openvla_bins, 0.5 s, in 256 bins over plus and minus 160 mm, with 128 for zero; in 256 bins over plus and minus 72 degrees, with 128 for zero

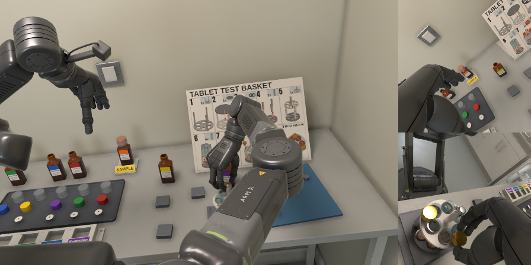R 81 149 929, 11 85 51, -76 41 -51, 22, tips 14 28 124, 24 65 125, 6 65 125, -10 41 60, -21 40 54. L -235 -38 728, 12 85 51, -2 52 -85, 96, tips 15 12 123, 21 -106 124, 4 -106 125, -13 -107 122, -28 -104 102. Base. Camera 721, -11 -85 -51

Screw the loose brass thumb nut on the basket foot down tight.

128 129 128 136 187 164 2 131 151 120 126 117 124 127 117 123 128 128 124 128 129 125 128 128 128 128 128 128 255 128 128 128 128 128 128 128 128 128 128 128 128 128 128 128 128 128 128
